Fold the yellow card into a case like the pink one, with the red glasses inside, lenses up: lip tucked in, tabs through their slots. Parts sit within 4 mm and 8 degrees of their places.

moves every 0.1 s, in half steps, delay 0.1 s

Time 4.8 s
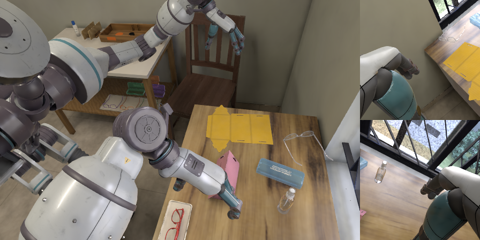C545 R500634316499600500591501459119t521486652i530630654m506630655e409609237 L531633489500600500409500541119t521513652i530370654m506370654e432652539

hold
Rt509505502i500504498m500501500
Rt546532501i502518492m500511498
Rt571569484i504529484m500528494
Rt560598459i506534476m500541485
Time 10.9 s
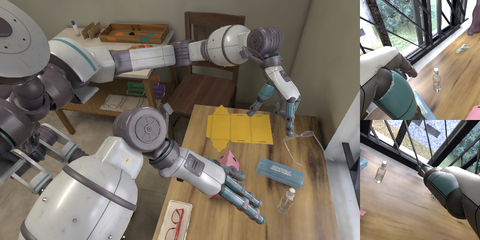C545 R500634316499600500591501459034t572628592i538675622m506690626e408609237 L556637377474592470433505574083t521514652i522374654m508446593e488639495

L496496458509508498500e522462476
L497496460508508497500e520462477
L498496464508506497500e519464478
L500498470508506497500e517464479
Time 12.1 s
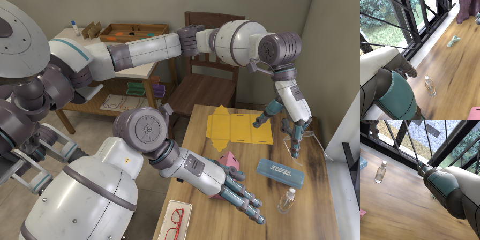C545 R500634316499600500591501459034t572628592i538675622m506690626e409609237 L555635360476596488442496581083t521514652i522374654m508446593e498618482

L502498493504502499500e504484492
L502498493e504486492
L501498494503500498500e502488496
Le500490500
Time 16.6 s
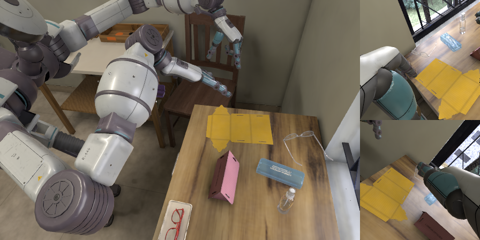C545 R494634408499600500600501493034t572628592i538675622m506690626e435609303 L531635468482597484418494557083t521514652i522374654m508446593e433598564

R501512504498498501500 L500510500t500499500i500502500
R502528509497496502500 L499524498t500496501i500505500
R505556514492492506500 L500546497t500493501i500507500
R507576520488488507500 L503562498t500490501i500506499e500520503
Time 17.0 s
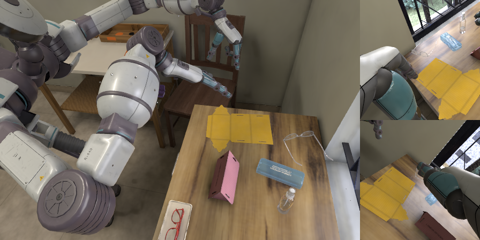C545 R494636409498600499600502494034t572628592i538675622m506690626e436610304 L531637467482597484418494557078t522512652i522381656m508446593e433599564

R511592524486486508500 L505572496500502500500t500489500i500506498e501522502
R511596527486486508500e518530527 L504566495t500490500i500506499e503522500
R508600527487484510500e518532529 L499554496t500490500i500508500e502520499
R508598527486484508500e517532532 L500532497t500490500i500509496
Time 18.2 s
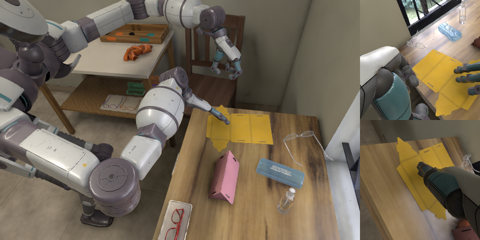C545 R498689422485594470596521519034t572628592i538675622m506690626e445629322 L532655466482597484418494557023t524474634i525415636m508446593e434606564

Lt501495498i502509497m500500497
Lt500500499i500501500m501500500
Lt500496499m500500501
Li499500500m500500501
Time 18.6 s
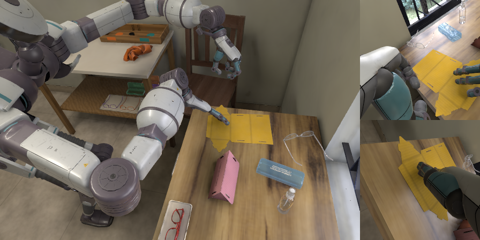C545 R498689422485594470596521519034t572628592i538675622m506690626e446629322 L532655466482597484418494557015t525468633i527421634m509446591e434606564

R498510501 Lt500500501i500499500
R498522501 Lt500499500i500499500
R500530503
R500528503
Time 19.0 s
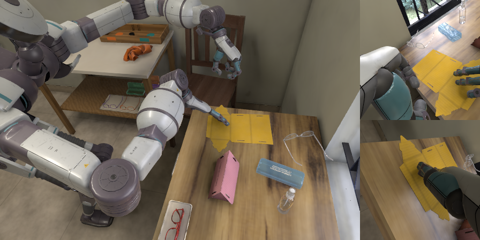C545 R498691422485594470596521519034t572628592i538675622m506690626e445631322 L532655466482597484418494557015t524467633i526418635m509446593e434606564

R500522503e500506503
R500514500e499500498
R500508500i500502497
hold
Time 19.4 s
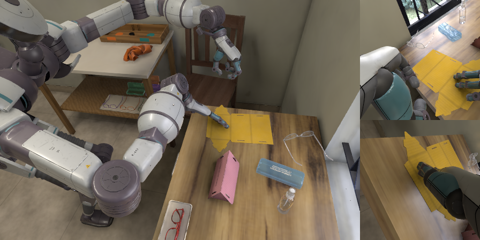C545 R498696423486594470596521519034t572628592i537676622m506690626e445632323 L532655466482597484418494557014t525466633i526418635m509446593e434605564

Ri501502496
Ri501502496
Ri501502495
R500506497
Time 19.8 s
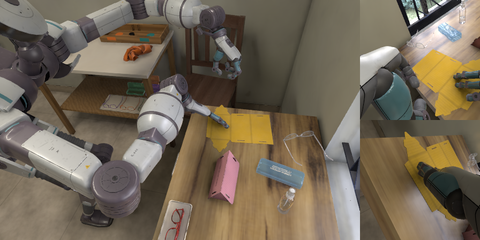C545 R498696423487595471596520519035t572628592i537676622m506690626e445632322 L532655466482597484418494557014t525466633i526418635m509446593e434606564

Ri502501496
R500506500i502502497
Ri501500500
Ri499499502
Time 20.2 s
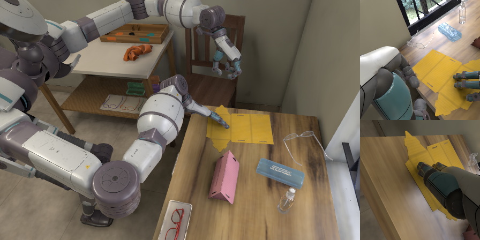C545 R498697423487595471596520519036t572628592i539679616m506691624e445633322 L532655466482597484418494557014t525466633i526418635m509446593e434605564

Ri499499503m501498502
Ri499502499
Ri499500501m501498503
Ri500498503
R502506499
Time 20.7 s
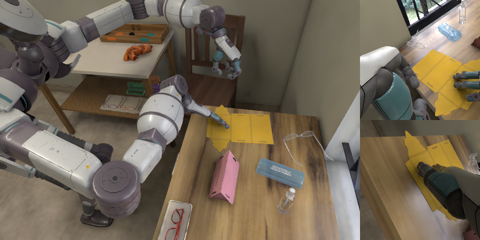C545 R498697423487595471596519519037t572628592i538679617m506690624e445633323 L532655466482597484418494557014t525466633i526418635m509446593e434605564

Rm502498502
R499508498i500499501
Rm502498502
hold
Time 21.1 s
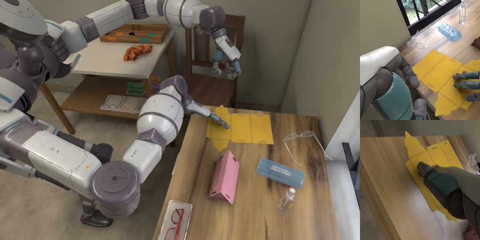C545 R498697423488595471596519519036t572628592i538678618m506690625e445633322 L532655466482597484418494557014t525466633i526418635m509446593e434605564

R499508498i500498502
hold
Ri500497503
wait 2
R496508498i500497503
R490508497m502497503
R482508496i500497504
R472508493498504507500i500496505m502497504
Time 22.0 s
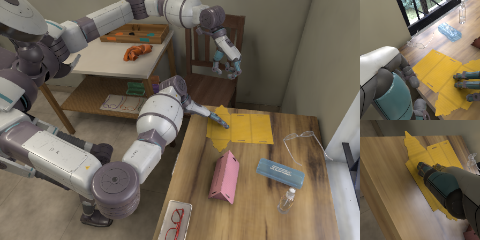C545 R497697422488595471596518519036t572628592i537677619m506690625e445633322 L532655466482597484418494557014t525466633i526418635m509446593e434605564

R461510492498506507500i500497504
R453510491498506507500
R453508491498506507500
R457508490
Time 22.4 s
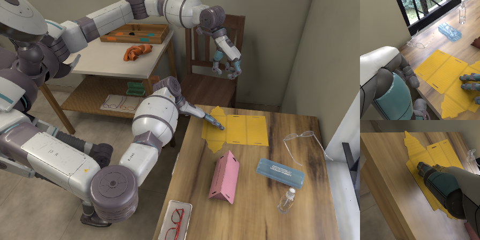C545 R490697421488595471597518516036t572628592i537678619m506691624e443635320 L532655466482597484418494557014t525466633i526418635m509446593e434606564

R467508493499504508500i500496504
R475510494499504508500i500496504
R485510497
R490510497
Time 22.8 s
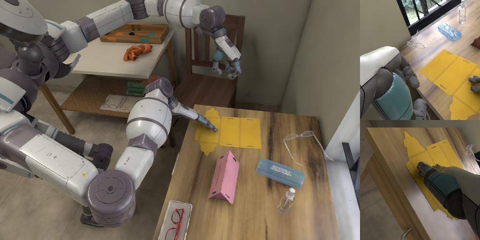C545 R484697420487595472598517514036t572628592i537677619m506691625e442636318 L532655466482597484418494557014t525466633i526418635m509446593e434606564

hold
Ri501496505
hold
R496504498499500506500
R496496498500500503500m501496504
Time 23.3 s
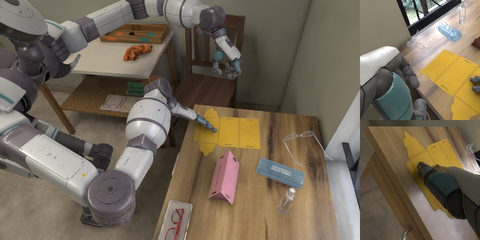C545 R483697420487595472598517513036t572628592i537678619m506691624e442636318 L532655466482597484418494557014t525466633i526418635m509446593e434605564

R496490498500500500500m501496504
R499484496m501497503 L500502497
R507472490501504502500i500501498m499501499 L493506488
R517460477506508498500i500503496m499503497e493476480 L484512472
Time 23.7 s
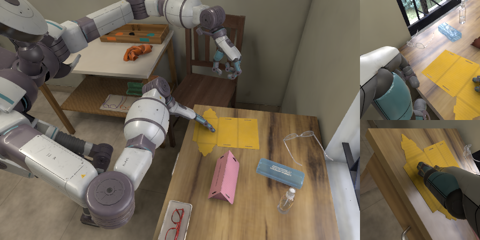C545 R483695420488595473598516514032t572628592i538674624m508686629e441636317 L532655466482597484418494557014t525466633i526418635m509446593e434606564

R530450460510512493500 L472520453500502500500
R542444440516518488500 L461528436
R550444427519522485500 L454534424500502500500
R553446421519524483500e453484432 L451536419500504500500e517502479
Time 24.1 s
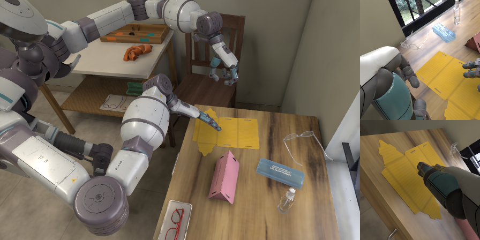C545 R488686413491598480599511506035t572628592i538676620m507689626e437632309 L527659458482597484419494558014t525466633i526418635m509446593e435607563

R553448424518524484500 L452536421e520500477
R549450429518524484500 L456534426e520504477
R541458441515520486500 L464528440498502501500e519508478
R528472458510514490500 L473520455
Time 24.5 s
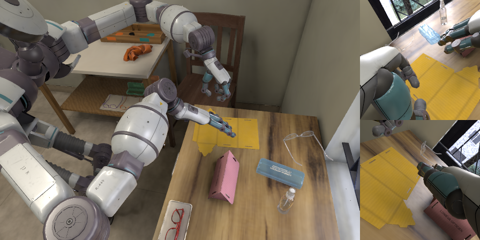C545 R500675397500600494599500489035t572628592i538677620m507689626e428628296 L517666441482597485420494559014t525466633i526418635m509446593e439607559

R519482475 L485510477
R508494491502502499500 L493506490
R502498499
hold
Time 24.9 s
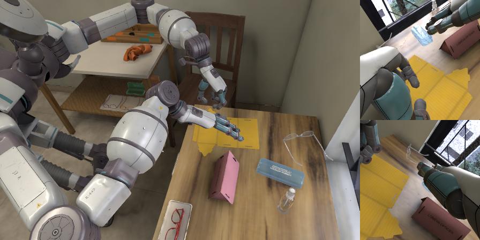C545 R504671392504600499598496483035t572628592i538677620m507689626e425628293 L513669435481597485420494560014t525466633i526418635m509446593e441608557

hold
Rt504498501i498499502m500499501
Rt523478514i494489513m499472521
Rt526443536i489476522m499415527
Rt499410553i488465525m501379486
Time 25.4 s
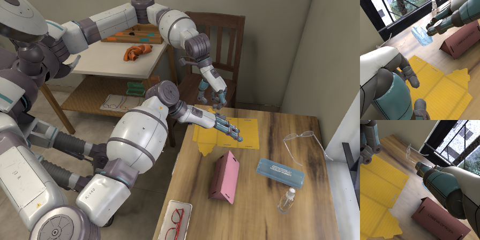C545 R504671392504600499598496483035t580622595i535674624m506681634e424628293 L513669435481597484420494560014t525466633i526418635m509446593e441608557

Rt447394547i490467519m502406448
Rt432417524i495477511m504458444
Rt449457506
Rt479478496
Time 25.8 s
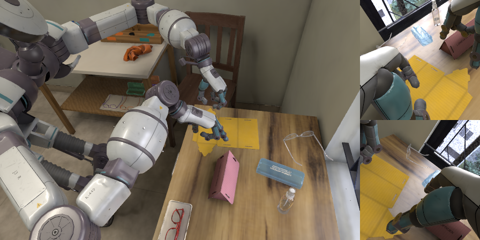C545 R504671392504600499598496483067t549507656i522634651m508556602e424628293 L513669435481597484420494560014t525466633i526418635m509446593e441608557

Rt488491497
R500506500t493501499i500497501m500500499 L500506500
R500516500t495509501i500494502 L498518501
R500534500t498511501i499491502 L497538500
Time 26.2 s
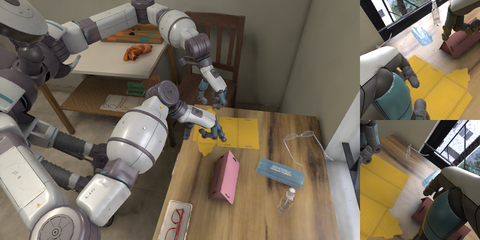C545 R504671392504600499598496483082t523489653i522629653m508555594e424628293 L513669435481597484420494560014t525466633i526418635m509446593e441609557

R500552500502500499500t499511500i499490501 L494560499e500520500
R499564498t500510500i500490500 L494576499
R499566498t500510500i500491500 L494580499500498500500
R497558500t500509499i500490500e493520498 L494568499
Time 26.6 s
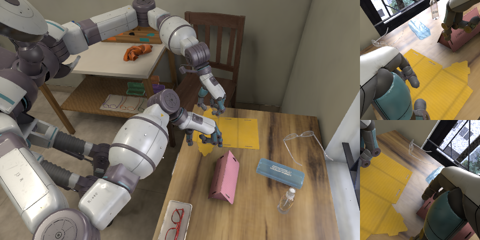C545 R504679392504600500598496483063t521502654i521617655m508555593e423633292 L512678435481597485420494560014t525466633i526418635m509446593e441613556

R498542501499498498500t501509494i500490497e496510498 L494548499
R500522500t502510486i501491493e497508500 L497526500
Rt502509483i501492488 L499510498
Rt501506487i502492485
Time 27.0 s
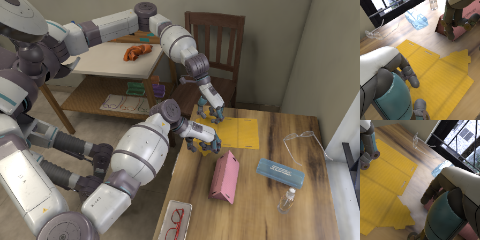C545 R504690391505600499599495484040t523517647i522602651m508555593e422636292 L511691435481597484420494559014t525466633i526418635m509446593e441618556

Rt501506493i503491488
Rt500507497i502491493
Rt500508499i501491498
Rt500501501i500498499
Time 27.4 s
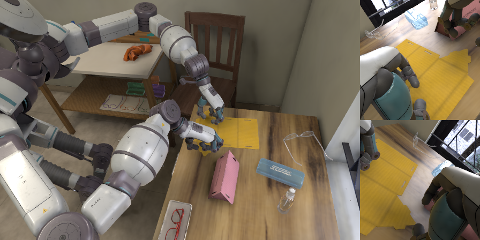C545 R504690391505600499599495484025t524526634i525589635m508555593e422637292 L511691435481597484420494559014t525466633i526418635m509446593e441618556

Rt501502499i501495498m500499497
Rt500500499i500498500m500499500
Rt500503500i500498501m500500501
Rt500501500i500500501m500500501
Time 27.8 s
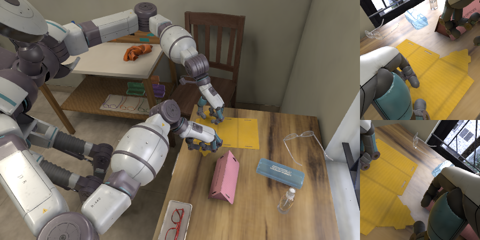C545 R504690391505600499599495484019t525530633i526584634m508554592e422637292 L511691435481597484420494559014t525466633i526418635m509446593e441618556

Rt500499500
Rt500502500i500499500 L500508500
Rt500505499i501495499m500500499 L501516502
Rt499500500i500499500m500501500 L501522502
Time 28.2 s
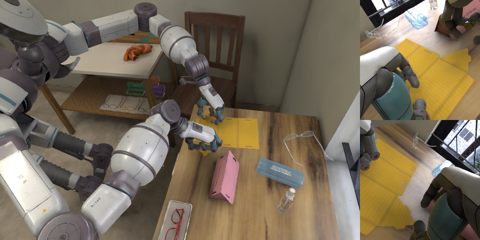C545 R504690391505600499599495484016t524532633i526583635m508554593e422637292 L511692435481597484420494559014t525466633i526418635m509446593e441618556

Rt500499500 L503522500
Rt500500501m500500501 L502516499e504502495
Ri500501500
Rt500501500
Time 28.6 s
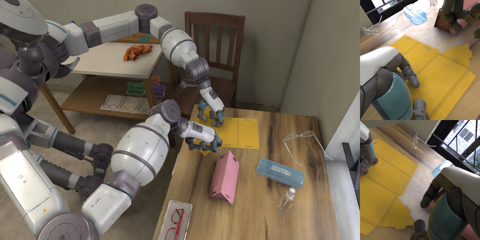C545 R504690391505600499599495484015t524533633i526582635m508555593e422637292 L512696435481597484420494559014t525466633i526418635m509446593e441620555

hold
hold
L500506500
L500510500
L500514500
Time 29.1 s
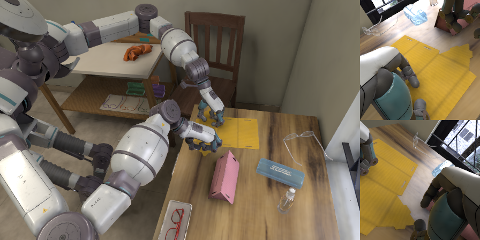C545 R504690391505600499599495484014t524534633i526582635m508554593e422637292 L512696435481597484420494559014t525466633i526418635m509446593e441620555

L498514501
L498518501i499499501
Li499498502
L498518501i499498503
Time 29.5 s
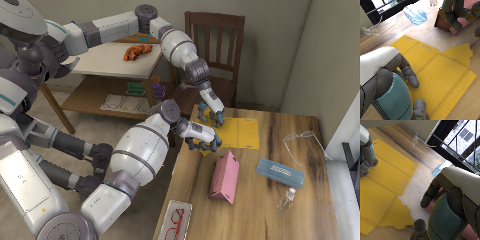C545 R504690391505600499599495484014t524534633i526582635m508554593e422637292 L512697434482597484420495559013t525466633i526419633m509446593e441621555

Lt499500501
Li499497504
hold
Lt499501501i499496504
hold
Li499495504
R503510500
R502522499 L497522502i499494504
R502532499
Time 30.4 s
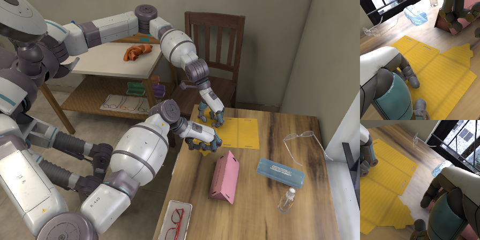C545 R504690391505600499599495484014t524534633i526582635m508554593e422637292 L512697434483597483420496559013t524466633i526419634m509446593e441621555

R503536498 L498520501i498494504
R504536499 Li498494504
R503532500 Li498493504
R503520500
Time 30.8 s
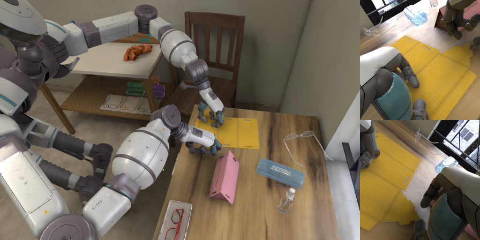C545 R504697391505600499599495484014t524534633i526582635m508554593e421640293 L512697434483597483420496559013t524466633i526419634m509446593e441621555

hold
Li498492505
Lt499502501
hold
Li498491505
R504504499
R504506499
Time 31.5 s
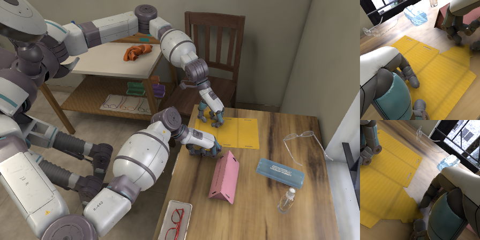C545 R504699391505600499599495484014t524534633i526582635m508554593e421642293 L512697435483597483420496559014t524466633i526419635m509446593e441621555

Lt500501500
Li498490505
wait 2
Lt501500500i498490505
R504506499 Li498489505
Lt500499500
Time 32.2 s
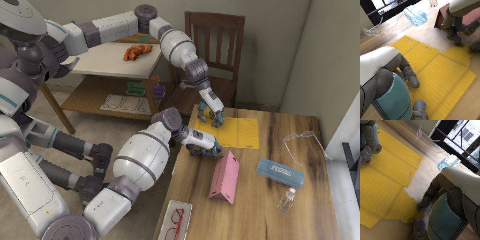C545 R504699391505600499599495484014t524534633i526582635m508554593e421642293 L512697435483597483420496559015t524467633i526418635m509446593e441621555

R503508500
R503508500
hold
Rt500502500i500498500 Li498489505
Rt500504500i500495500
hold
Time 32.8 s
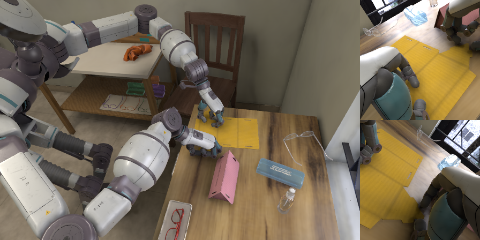C545 R504700391505600499599495484013t524535633i526581635m508554593e421642293 L512697435483597483420496559014t524466633i526418635m509446593e441621555

Rt500503501i500495501
Ri500495501
Rt500502501i500495500
R502508499t500502500i501494500 Li497488506
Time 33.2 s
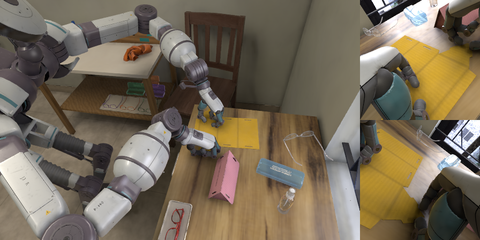C545 R504699391505600499599495484006t524538633i526575636m508554593e421642293 L512697435483597483420496559014t524466633i526418635m509446593e441621555

R502510499t500499500i500498499
Rt501501499i501497498m500500498
R503508500t501502499m500499496
Rt501503500i501496499
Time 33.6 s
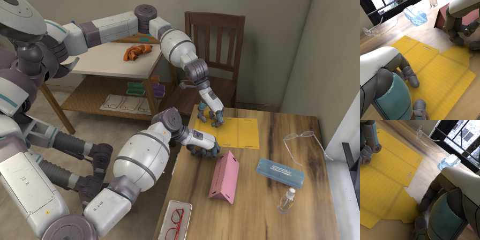C545 R504700391505600499599495484004t524539633i527573635m508554592e421642293 L512697435483597483420496559014t524466633i526418635m509446593e441621555

Rm500500496
Rt500503499m500500497
hold
Rt500504499i500496498m500501498
R503502500
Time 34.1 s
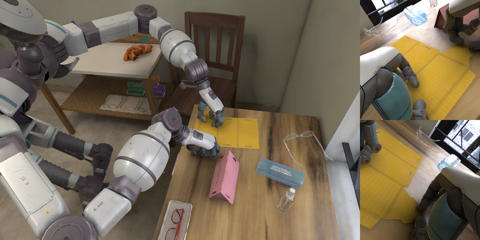C545 R504700391505600499599495484004t524539633i527572636m508554587e421642293 L512697435483597483420496559014t524466633i526418635m509446593e441621555

R501498502
R500492503t501504499m500500499 Li497487506
R501482504m500500498
R503474510i501495498
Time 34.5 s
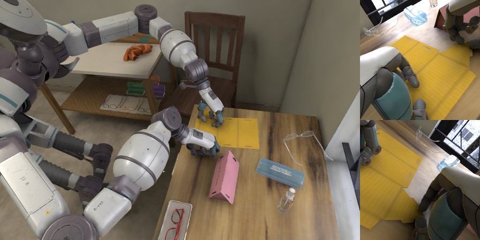C545 R504698391505600499599495484003t524540633i527573636m508555585e421642293 L512697435483597483420496559014t524466633i526418635m509446593e441621555

R505470516 L501520502
R505468524
R507470532m500500501e525484519
R508476540
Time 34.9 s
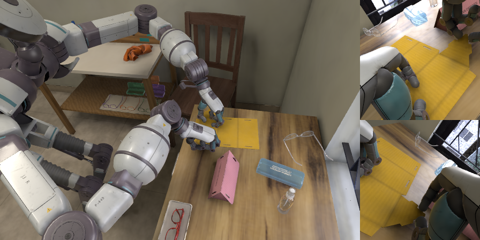C545 R504691394505600499598495484004t523540633i527573636m508555584e423640294 L512697435483597483420496559014t524466633i526417635m509446593e441621556

R508486544
R508498544501500502500
R510508543503500500500
R509512541509500498500t500502499i500496499m500500499
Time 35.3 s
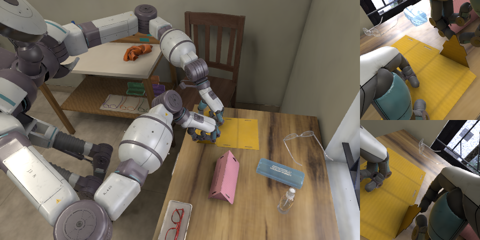C545 R506688403505600500599495483000t524542632i527569634m508555585e429639300 L512697435483597483420496559015t524466633i526417635m509446593e441621556

R509514538513500497500t500503499i500497499m500500498 L501520502
R509516531516500498500t500504499i500497499m500500498e499516506
Rt500504499i500496499m500500497
Rt501504499i501496499m500501497
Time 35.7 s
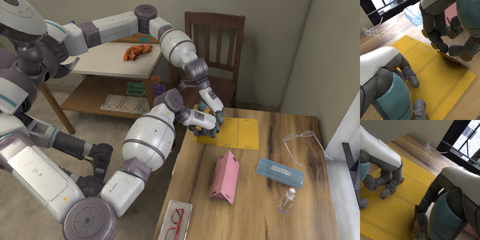C545 R507690410506599508598495483000t524546631i528566633m509555582e430642304 L512697435483597483420496559015t524466633i526417635m509446593e441621556

R503504500
R504508505503500500500t500502500i500498500m500501497 Li498488505
R507518515510500500500t500499501i500501501m500500499
R507528520516500498500i500500501m500499502
